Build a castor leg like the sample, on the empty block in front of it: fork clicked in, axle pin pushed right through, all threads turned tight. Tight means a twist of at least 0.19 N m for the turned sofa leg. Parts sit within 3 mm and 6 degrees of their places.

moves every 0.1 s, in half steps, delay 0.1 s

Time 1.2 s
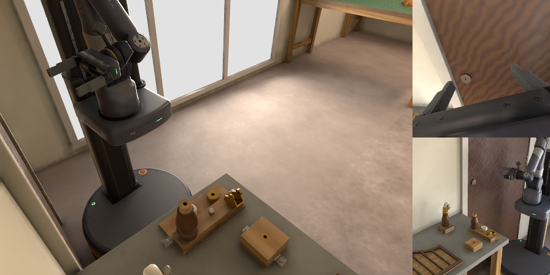C539 R413576400439507421421487560110e407506477

hold
B502504496
B506514484
R503500500 B513526469
B519538455
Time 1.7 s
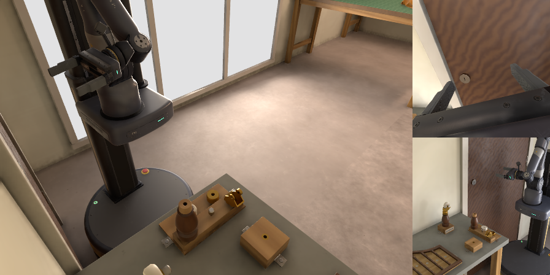C539 R413577401437507423423487562110e410506478

B524546446
B527552439
B528552437
B526550439
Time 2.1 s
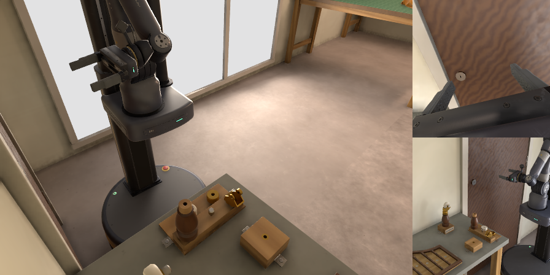C539 R423576408425507435434487574110e430506485

B523545446
B518536457
B513525471
B506511486
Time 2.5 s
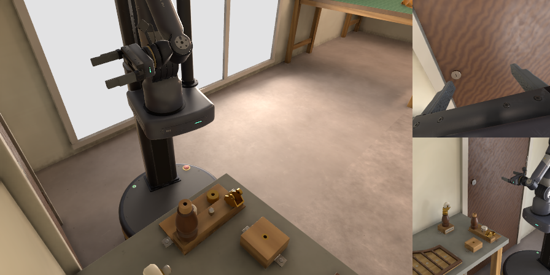C539 R432576413416507447446487583110e451506487

hold
hold
hold
hold
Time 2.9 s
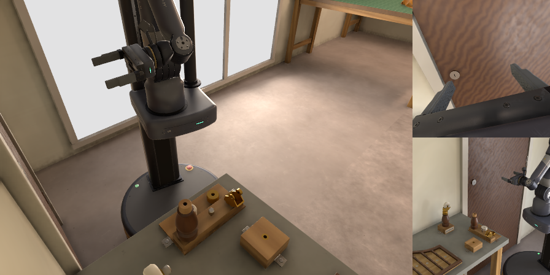C539 R432577413415507448447487584110e454506487

hold
hold
R510508484504500501460
R524518467510502501460
R540530444517508494460
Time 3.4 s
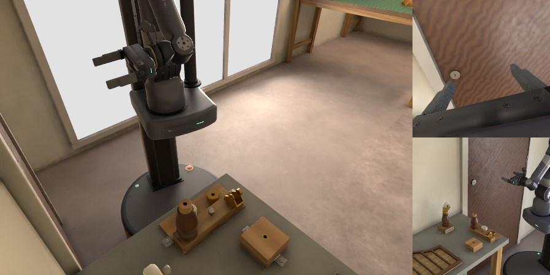C539 R433577412415507448447486584105e456506485

R549538430520516483460
R554546424519526463467
R559552426516532449500
R564554423515532439500
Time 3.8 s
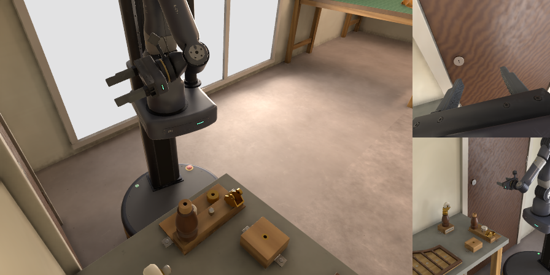C539 R443585398412525461456481588070e466505468

R567556420515532433500
R571556416513528429500
R574556416510522429500
R578554414508518426500
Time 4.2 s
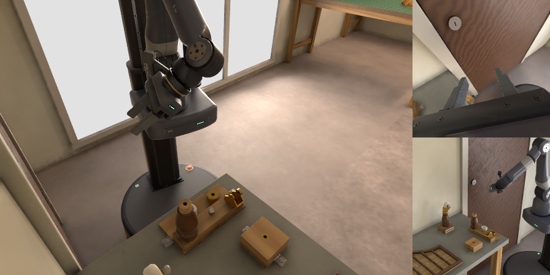C539 R458598381428568487471488595054e472509452

R578554414506516428500
R577552413503512431500
R577552413502510435500
R568548421499506449500
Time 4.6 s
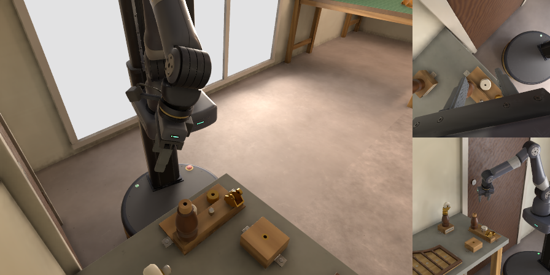C539 R476610363471596498479495598054e472515436

R560546430500502463500
R542538451500498480500
R524530473500498492500
R510516490
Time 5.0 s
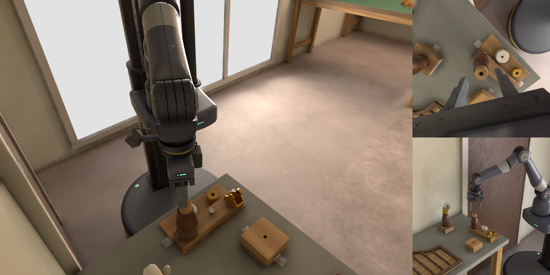C539 R489620347499600500481500598054e473523422

hold
hold
hold
hold
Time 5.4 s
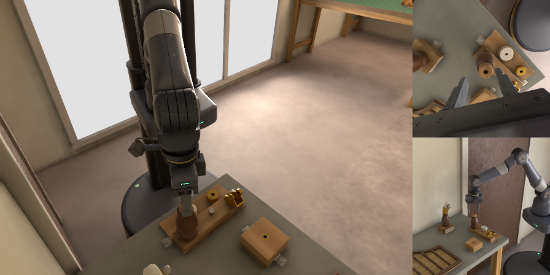C539 R490622346500600500481500598054e473525420

hold
R499498504
R499496504
R497496503
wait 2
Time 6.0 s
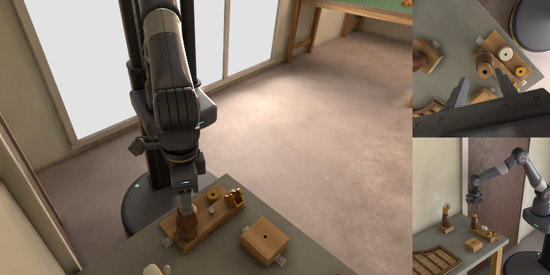C539 R490622346500600500481500598054e473525420

hold
R499506510503500500500
R499514516506500500500
R499526513
R497534506
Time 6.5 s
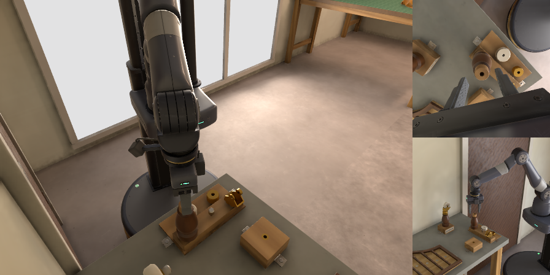C539 R490624348500600502481498598054e473525420

R499532501
R499522501
R500510500
hold
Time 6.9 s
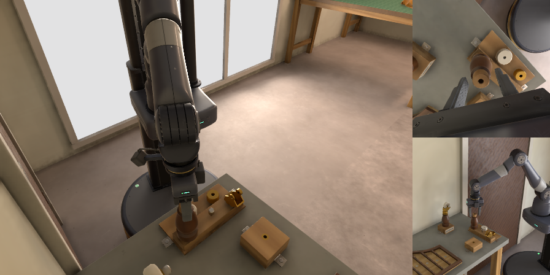C539 R490630348500600502481498598054e473527418

hold
R500498503500500500460
R500498503500500500460
R499500501500500500460
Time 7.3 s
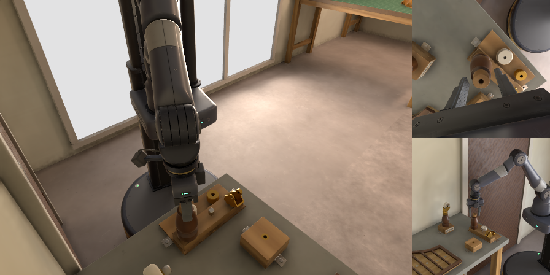C539 R490630348500600502481498598047e474527417

R499500501500500500460
R499498501500500500467
hold
hold
R499498501
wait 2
R499476501
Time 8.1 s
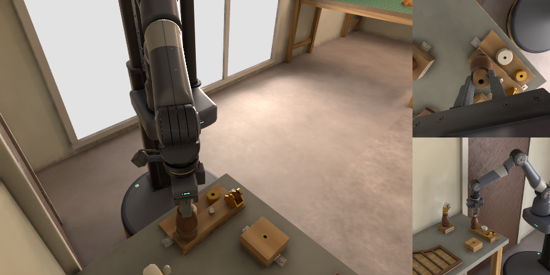C539 R490630348500600503481497598029e474527417

R501456501500498500500
R517444500496486499500
R538446495493470499500
R564458492494440500500
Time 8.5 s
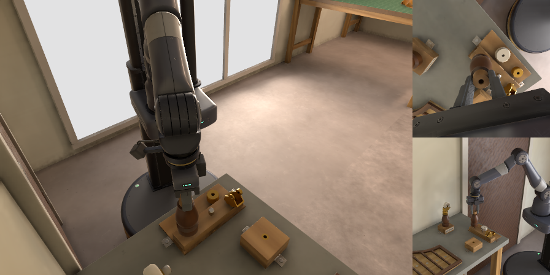C539 R491623348501600502477499597029e474525420

R583470492499410501500
R592484492501398501500
R593490490500396500500
R592496492500396500500
